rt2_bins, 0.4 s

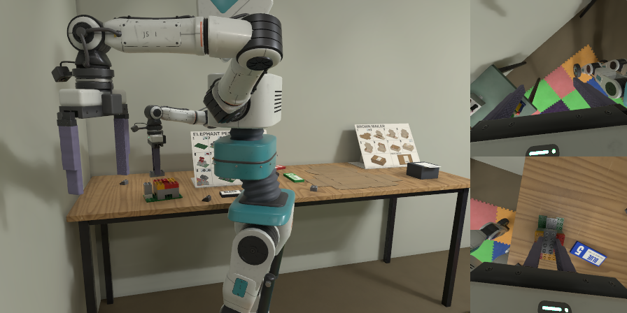R 482 -145 905, -1 0 -100, 62 -78 -1, 31. L 186 597 1092, 0 0 -100, 0 -100 0, 128. Base. Camera -221 1113 1257, 26 -95 -20, -96 -27 1

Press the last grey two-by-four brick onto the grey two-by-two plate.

0 142 137 114 128 128 132 255 128 128 128 128 128 128 0 128 128 128
